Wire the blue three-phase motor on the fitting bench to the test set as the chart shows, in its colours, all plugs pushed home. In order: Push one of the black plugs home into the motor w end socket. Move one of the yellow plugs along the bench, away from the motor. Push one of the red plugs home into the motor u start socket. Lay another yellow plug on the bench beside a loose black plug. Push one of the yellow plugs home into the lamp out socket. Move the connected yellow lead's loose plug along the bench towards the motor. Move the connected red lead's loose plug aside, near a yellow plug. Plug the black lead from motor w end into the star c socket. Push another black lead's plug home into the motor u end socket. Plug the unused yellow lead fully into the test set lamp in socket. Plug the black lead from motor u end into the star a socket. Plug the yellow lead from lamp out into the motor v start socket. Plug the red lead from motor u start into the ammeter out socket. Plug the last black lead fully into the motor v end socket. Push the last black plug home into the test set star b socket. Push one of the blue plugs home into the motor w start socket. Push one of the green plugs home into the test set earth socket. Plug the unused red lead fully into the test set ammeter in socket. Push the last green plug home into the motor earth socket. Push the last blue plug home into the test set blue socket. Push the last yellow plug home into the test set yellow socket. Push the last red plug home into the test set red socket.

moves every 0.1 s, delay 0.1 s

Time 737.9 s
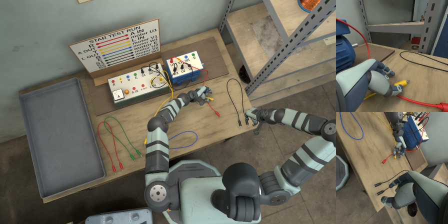C577 R603825313518594472446534577017t512519604i513560605m506536562r492534555e636712279 L557858357568571480472500404018t513482604i513439605m506464562r492466555e488780297

L497490496
L487488495
L480490495
L485494496
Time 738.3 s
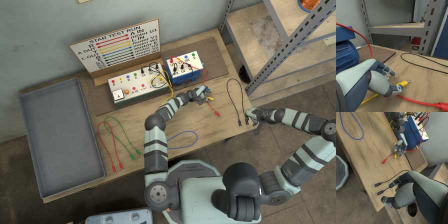C577 R603825313518594472446534577017t512519604i513560605m506536562r492534555e636712279 L554855356568571481472500404018t513482604i513439605m506464562r492466555e485776299

hold
hold
hold
hold
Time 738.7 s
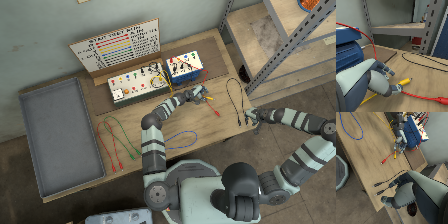C577 R603825313518594472446534577017t512519604i513560605m506536562r492534555e636712279 L551854356568571480472500404018t513482604i513439605m506464562r492466555e482774299

hold
hold
L504502497500499500500t500497500i500502500
L508506495t500499500i500501500
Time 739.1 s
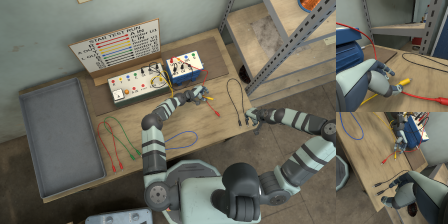C577 R603825313518594472446534577017t512519604i513560605m506536562r492534555e636712279 L551854356568571481472500404018t513482604i513439605m506464562r492466555e482774299

L509509494500499500500t501494499i501506499m500500499r500500499
L508510495t500499500i500501500m500499500r500500501
L505509497500499499500t500499500r500500501
L502508498t500495499i500504499m500500499r500500499
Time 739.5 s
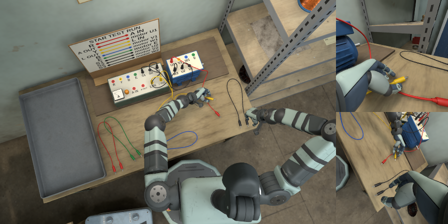C577 R603825313518594472446534577017t512519604i513560605m506536562r492534555e636712279 L555858354568571481474500403013t513478604i513442605m506464562r492466555e485777298

Lt500500501i500501501m500500501r500500499
Lt500497500i500503500m499500500
L499500499t500493499i501507499m500500498r500500498
Lt499502500i500499500m500500501r500500501
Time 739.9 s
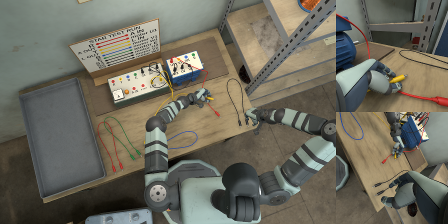C577 R603825313518594472446534577017t512519604i513560605m506536562r492534555e636712279 L556860354569570481474500403010t513476604i513444605m505463562r492466555e486780297

Lt498504501m500500501
Lt498507501
Lt498506501
L499501498t498506500
